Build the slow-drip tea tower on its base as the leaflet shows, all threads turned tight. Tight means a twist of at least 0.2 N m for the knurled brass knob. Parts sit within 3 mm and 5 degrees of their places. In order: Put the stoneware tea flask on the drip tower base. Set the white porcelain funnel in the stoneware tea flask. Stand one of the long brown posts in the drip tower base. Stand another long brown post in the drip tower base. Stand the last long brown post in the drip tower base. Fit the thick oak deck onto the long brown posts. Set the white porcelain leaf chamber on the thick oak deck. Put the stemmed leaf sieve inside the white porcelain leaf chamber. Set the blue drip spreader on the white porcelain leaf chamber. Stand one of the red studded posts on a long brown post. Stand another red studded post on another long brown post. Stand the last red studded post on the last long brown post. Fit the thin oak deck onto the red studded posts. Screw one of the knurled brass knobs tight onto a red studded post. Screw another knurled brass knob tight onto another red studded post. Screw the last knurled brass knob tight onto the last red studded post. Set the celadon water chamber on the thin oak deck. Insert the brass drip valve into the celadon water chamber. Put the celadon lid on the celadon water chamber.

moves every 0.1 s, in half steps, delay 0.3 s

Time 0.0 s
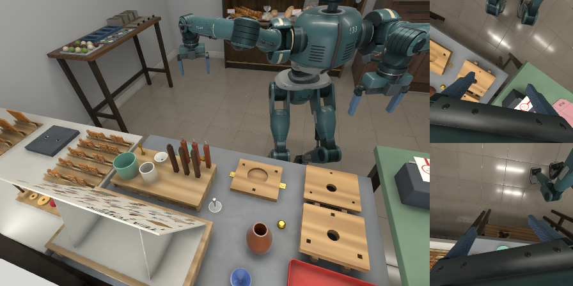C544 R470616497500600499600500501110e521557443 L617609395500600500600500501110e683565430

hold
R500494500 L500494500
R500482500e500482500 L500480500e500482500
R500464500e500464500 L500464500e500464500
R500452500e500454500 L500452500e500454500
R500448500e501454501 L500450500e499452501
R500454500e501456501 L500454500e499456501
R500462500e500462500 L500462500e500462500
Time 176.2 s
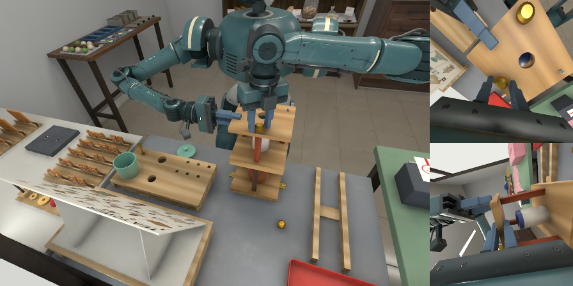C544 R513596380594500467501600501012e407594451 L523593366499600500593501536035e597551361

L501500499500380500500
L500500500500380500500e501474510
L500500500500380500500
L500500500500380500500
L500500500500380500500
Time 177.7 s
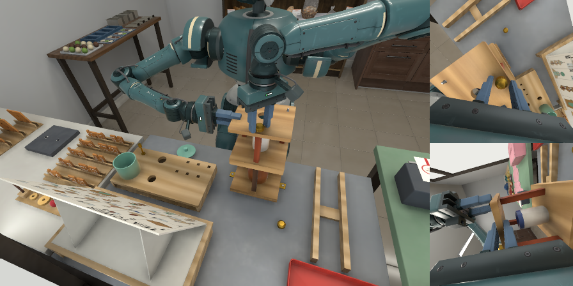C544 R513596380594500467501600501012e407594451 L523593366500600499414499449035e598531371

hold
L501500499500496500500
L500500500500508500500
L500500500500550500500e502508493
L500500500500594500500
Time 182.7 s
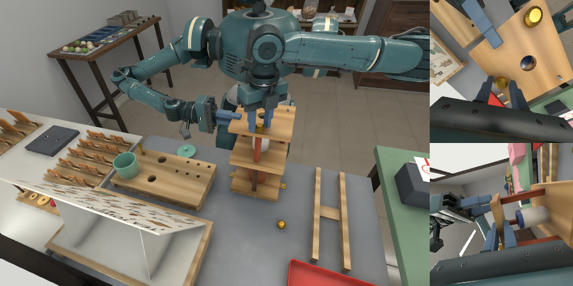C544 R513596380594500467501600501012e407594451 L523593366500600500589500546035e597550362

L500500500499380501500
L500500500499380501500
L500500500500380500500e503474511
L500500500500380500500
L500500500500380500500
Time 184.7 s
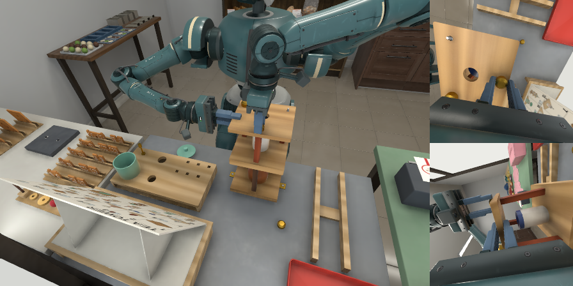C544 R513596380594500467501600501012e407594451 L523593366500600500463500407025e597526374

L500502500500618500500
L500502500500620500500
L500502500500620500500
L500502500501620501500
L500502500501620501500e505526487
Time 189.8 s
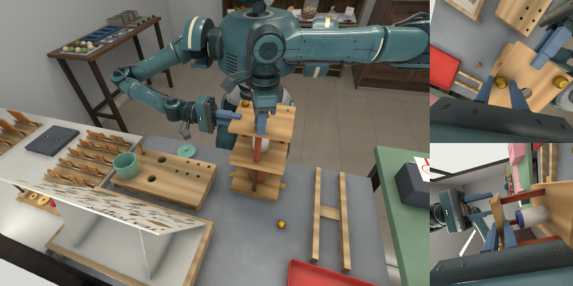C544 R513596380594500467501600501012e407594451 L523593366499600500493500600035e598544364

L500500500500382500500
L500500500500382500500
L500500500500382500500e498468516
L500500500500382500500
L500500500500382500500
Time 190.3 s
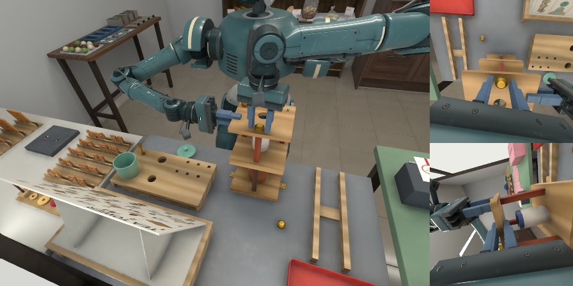C544 R513596380594500467501600501012e407594451 L523593366499600499408500540035e598538367

L500500500500382500500
L500500500500382500500
L500500500500408500479
L500500500500454500500e495484513
hold
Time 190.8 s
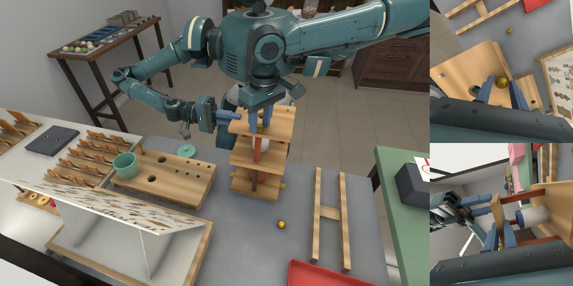C544 R513596380594500467501600501012e407594451 L523593366499600499422499438035e598530371

hold
hold
hold
L500498500
hold
L500496500500494500500
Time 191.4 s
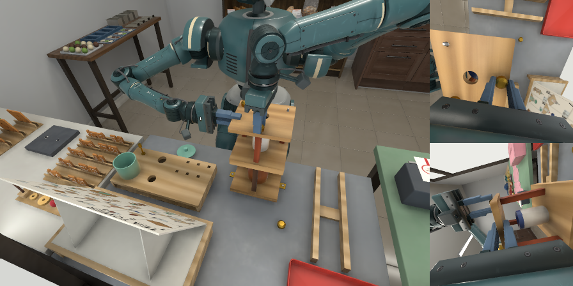C544 R513596380594500467501600501012e407594451 L523594366500600499454499411025e597526374

L500496500500484500500
L500496500500482500500
hold
hold
L501496499500488500500
L500496500500478500500
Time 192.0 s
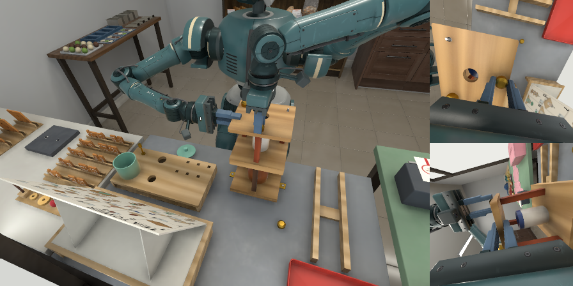C544 R513596380594500467501600500012e407594451 L523593366500600499462499408025e597526374

L500496500500484500500
L500496500500494500500
hold
hold
L500502500
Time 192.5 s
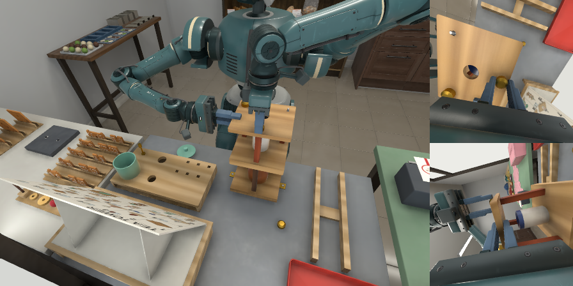C544 R513596380594500467501600500012e407594451 L523593366500600499472499404025e597525375

L500506500
L500506500
L500506500500508500500
L501506499501550499500
L501506499501594499500
L501506499500618500500
L500506500500624500500
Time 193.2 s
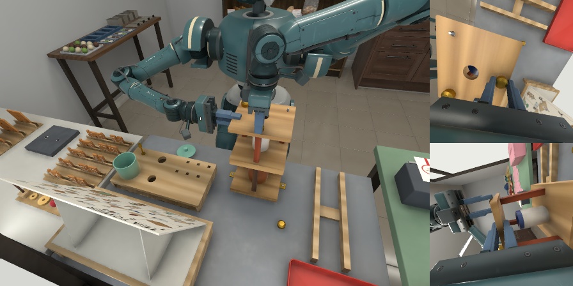C544 R513596380594500466501600501012e407594451 L523594366500600499466499406025e597525375

L500506500500624500500e503528483
L500506500500622500500
L501506499500622500500
L501506499500624500500
L500506500500624500500e503528486
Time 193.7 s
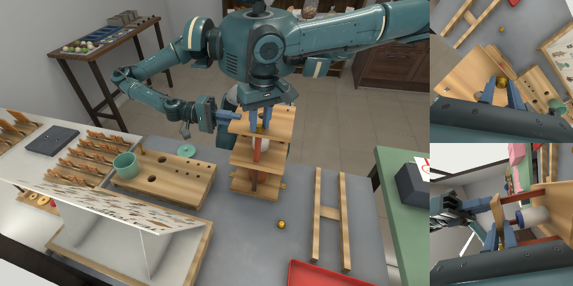C544 R513596380594500466501600501012e407594451 L523594366500600499401500484025e598533370

L500506500500624500500
L500506500500624500500
L500506500500624500500e500526489
L500506500500624500500
L500506500500624500500
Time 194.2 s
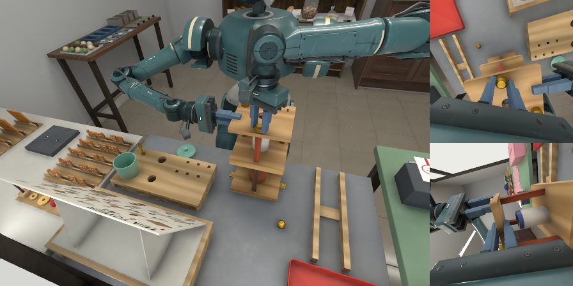C544 R513596380594500466501600501012e407594451 L523594366499600499442500581025e599540366

L500506500500624500500
R500500500500500500500 L500506500500624500500e497520491
L500506500500624500500
L500506500499624499500
L500506500499624499500
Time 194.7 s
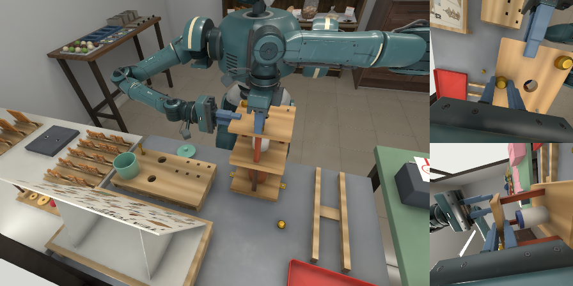C544 R513596380594500466501600501012e407594451 L523594366499600499547501588025e598547363

L500506500501624499500
L501504501501626499500e496516496
L501504501500626500500
L501504501500626500500
L501504501499624499500
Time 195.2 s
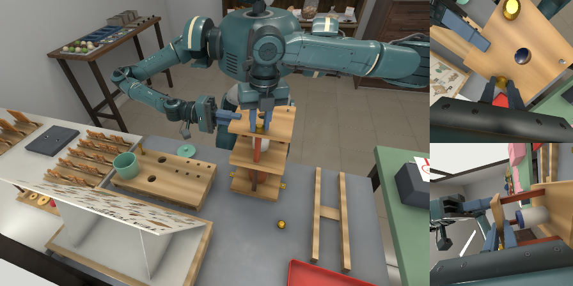C544 R513596380594499466501600501012e407594452 L523594366499600500600501497025e597553361

R500500500 L500504500500624500500e496516496
L500504500500616500500
L500502500500576500500
L500502500500532500500
L500502500500510500500
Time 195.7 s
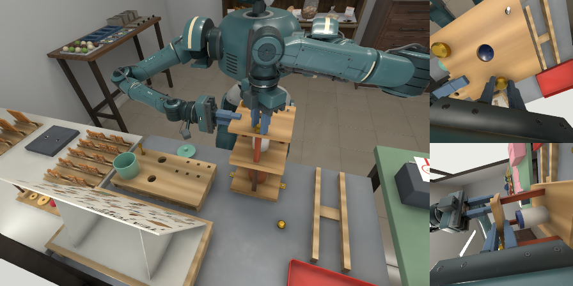C544 R513596380594500466501600501012e407594452 L523594366500600500540500408026e596557360

hold
hold
L500502500500502500510
hold
hold
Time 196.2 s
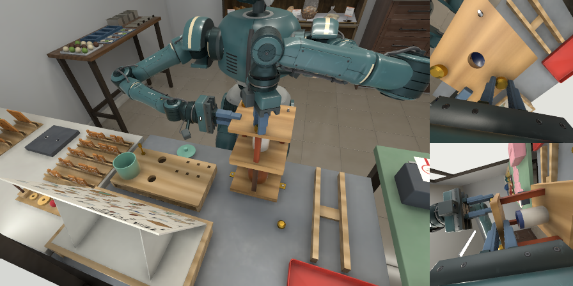C544 R513596380594499466501600501012e407594452 L523594366500600500517500402025e596558359

hold
L500498500
L500488500
L500480500
L500480500
L500486500500500500486
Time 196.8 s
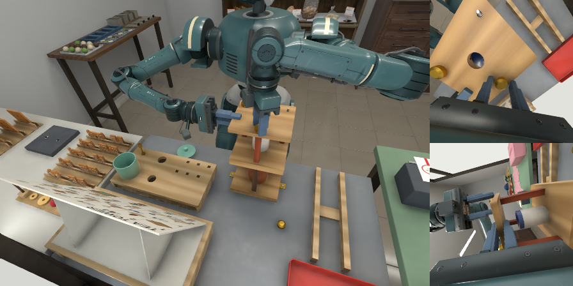C544 R513596380594499466501600501012e407594451 L523594366500600500517500401035e596559359

hold
hold
hold
hold
L500508500
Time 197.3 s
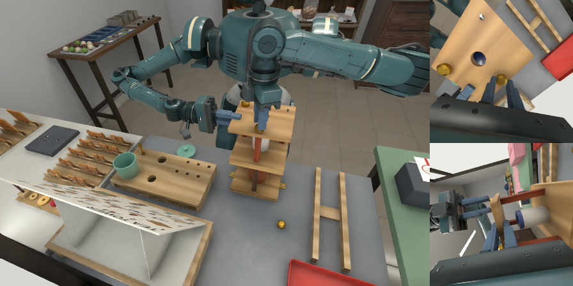C544 R513596380594499466501600501012e407594451 L523590366500600500516500401021e595557360

L500516500
L500518500
L500524500
L500528500
L503532500503500497490
L503534500503500497490
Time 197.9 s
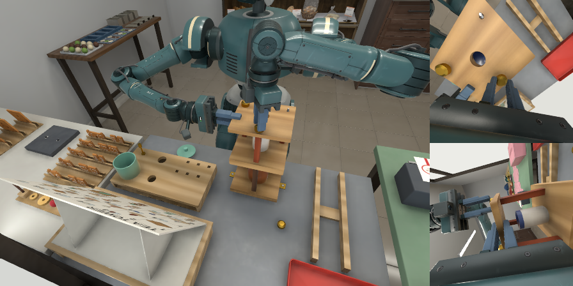C544 R513596380594499466501600501012e407594452 L523591366499600499517499401022e595557360

L503534500503498497490
L503534500503488497500
L501534499503478497500
L501534499503472497500
L503534500503470497500
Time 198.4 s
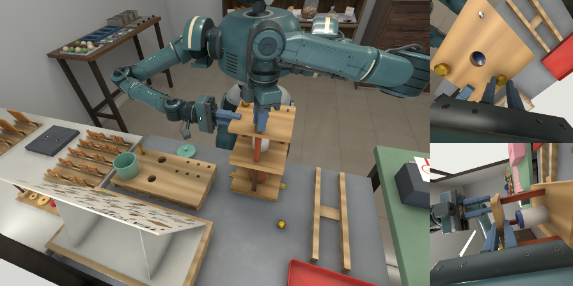C544 R513596381594499466501600501012e407594451 L523592366499600498517499401022e596558359

L503530500503476497500
L503526500503476497500
L503524500503444497500e504498502
L503524500503408497504e506490503
L503524500504386499500
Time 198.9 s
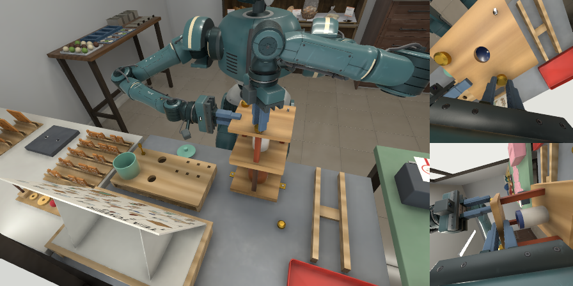C544 R513596381594499466501600501012e407594451 L523592366499600498536499407022e596557360

L503524500503380500500
L501526501501378499500
L501526501503378497500
L500526500504380499500e504488504
L500526500503388500500
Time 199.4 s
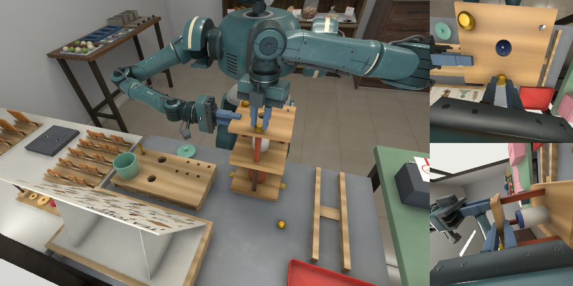C544 R513596381594499466501600501012e407594451 L523591366498600499592501460021e597553361

L500524500501428499500
hold
hold
L500524500
L500526500501498499492
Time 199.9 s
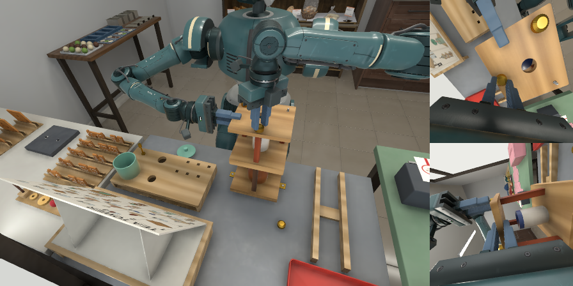C544 R513596381594499466501600501012e407594452 L523591366499600499586502551021e598549362

L500530500
L501536501
L501536501501492499504
L500536500503484497500
L500536500504470499500
L500536500504454499500
L501536499501432499500
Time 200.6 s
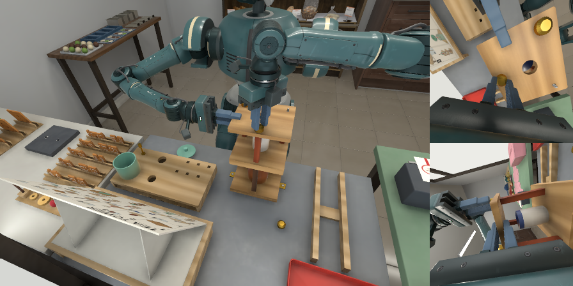C544 R513596381594500466501600501012e407594452 L523591366498600498584502554020e598549362

L500536500501412499500e501496501
L500536500504396499500e503492503
L500536500504388499500e501490504
L501532499503388497500
L501530499503394497500
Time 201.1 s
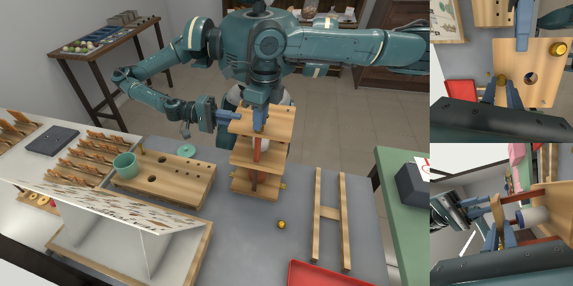C544 R513596381594500466501600501012e407594452 L523592366498600498549502587021e598547363

L501524499504400499500
L501520499503412500506
L501512499501436499500
L501506499501462499514
L500504500501482499500
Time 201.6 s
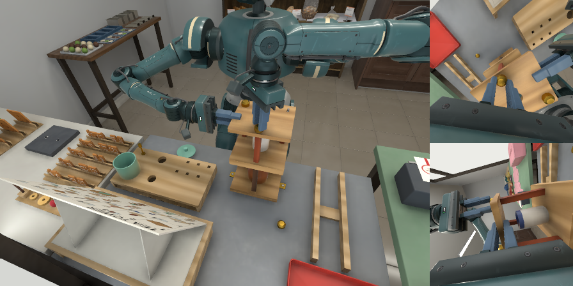C544 R513596381594500466501600501012e407594451 L523591366498600499457501590021e599542365

hold
L501498501
hold
L500506500
L500512500
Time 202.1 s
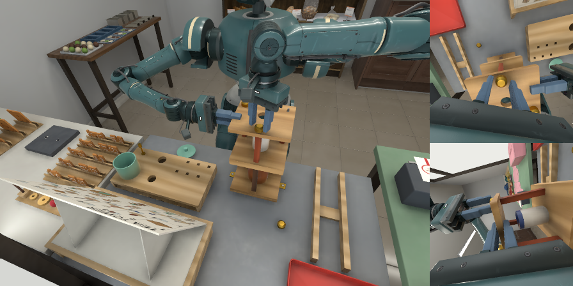C544 R513596380594500466501600501012e407594451 L523592366499600499430500572035e599540366

L500512500
L500506500500500500479
hold
L500500500
hold
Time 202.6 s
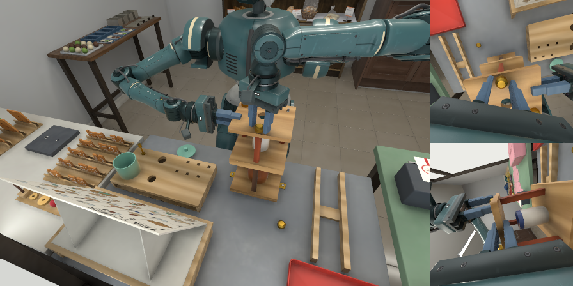C544 R513596380594500466501600501012e407594451 L523593366499600499430500572035e599541365

L500500500500492500500
L500500500500456500500e498484507
L500500500500418500500
L500500500500398500500
L500500500500394500500
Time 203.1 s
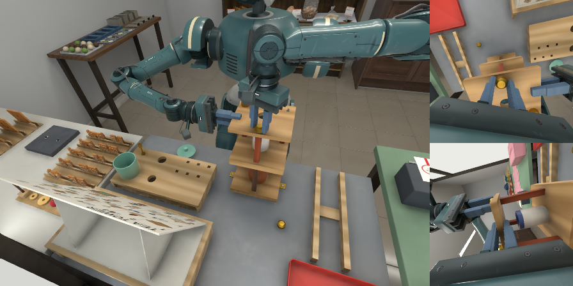C544 R513596380594500467501600501012e407594451 L523593366499600499426500567026e599541365

L500500500500392500500
L500500500500392500500e497470517
L500500500500394500500
L500500500500394500500
L500500500500394500500
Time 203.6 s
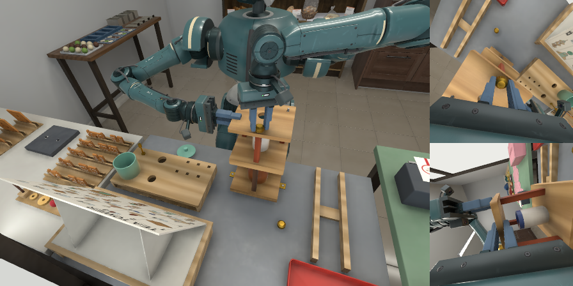C544 R513596380594500466501600501012e407594451 L523593366499600499402499481025e598535368

L500500500500400500500
L500500500500436500500
L500500500500476500500
hold
hold
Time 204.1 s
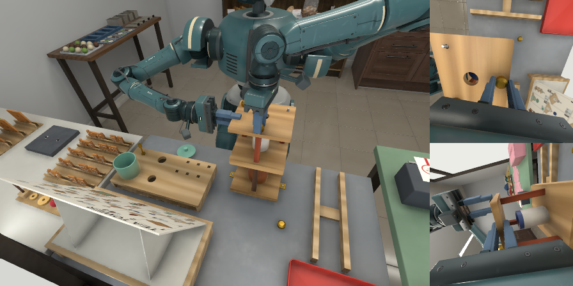C544 R513596380594499466501600500012e407594452 L523593366500600499456499410025e597528373

L500500500500508500500
L500500500500514500500
L500500500500512500500
hold
hold
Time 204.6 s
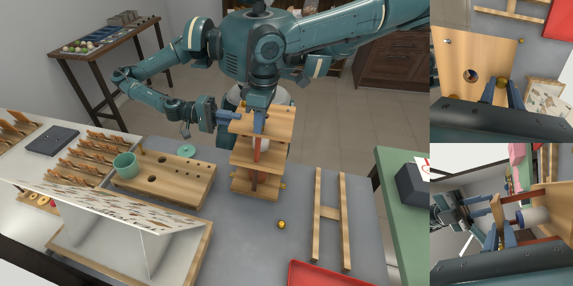C544 R513596380594499466501600500012e407594452 L523593366500600499457499410025e597527373

L500500500500506500500
L500500500500512500500
L500502500500510500500
L500506500
hold
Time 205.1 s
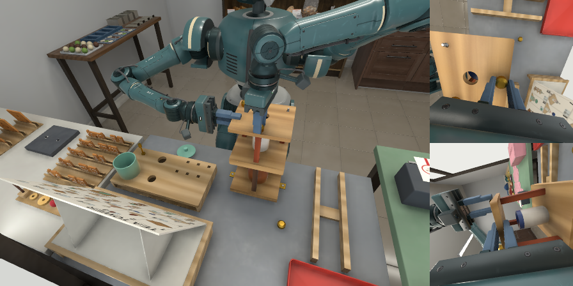C544 R513596380594499466501600500012e407594451 L523593366500600499451499413025e597528373

L500506500500508500500
L500508500501550499500
L500508500501594499500e503522486
L501508499500614500500e505526485
L503506500500618500500e506530483
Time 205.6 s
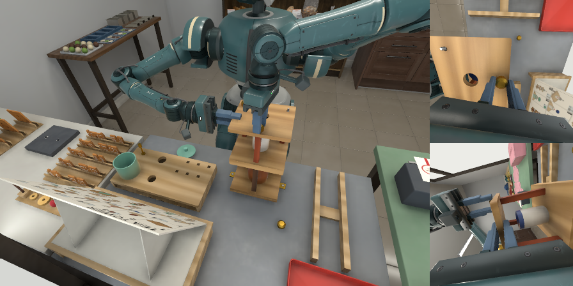C544 R513596381594499466501600500012e407594451 L523593366500600499443499418025e597528372

L501506499500620500500
L500508500500622500500
L501506501501622499500e502528484
L501506501501622499500
L500506500500620500500
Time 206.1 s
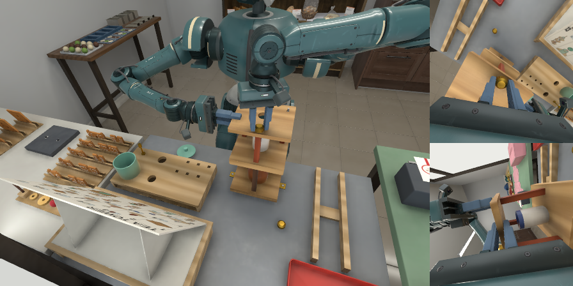C544 R513596380594499466501600501012e407594451 L523593366499600499400499507025e598535368

L503506500500620500500e500526489
L503506500500622500500
L503506500501622499500
L500506500501622499500e496524490
L500506500500622500500
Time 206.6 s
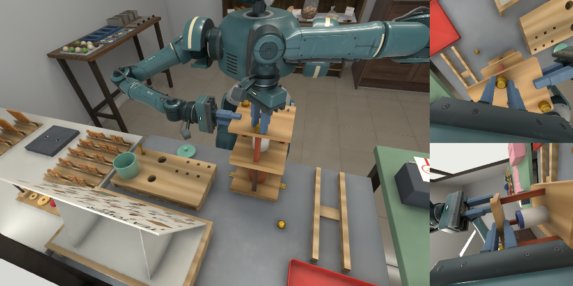C544 R513596380594500466501600501012e407594452 L523594366499600499460500592025e599542365

L500506500500622500500
L501504501499622499500
L501504501499622499500e496520493
L500502500500622500500
L500502500500622500500
